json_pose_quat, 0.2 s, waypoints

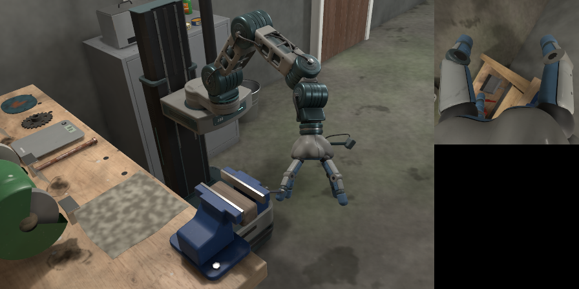R 751 -199 894, 39 -42 -82, -18 -91 38, 160, tips 0 -93 158, 93 0 158, 0 116 144, -93 0 158. Camera 1193 -833 1600, -65 50 -57, 66 74 -10
{"arm": {"position": [0.751, -0.199, 0.894], "rotation": [0.212, 0.952, -0.044, 0.216], "gripper": 0.160, "thumb": [0.000, -0.093, 0.158], "index": [0.093, 0.000, 0.158], "middle": [0.000, 0.116, 0.144], "ring": [-0.093, 0.000, 0.158]}}

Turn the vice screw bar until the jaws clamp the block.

{"arm": {"position": [0.708, -0.202, 0.914], "rotation": [0.217, 0.951, -0.043, 0.215], "middle": [0.000, 0.126, 0.137]}}
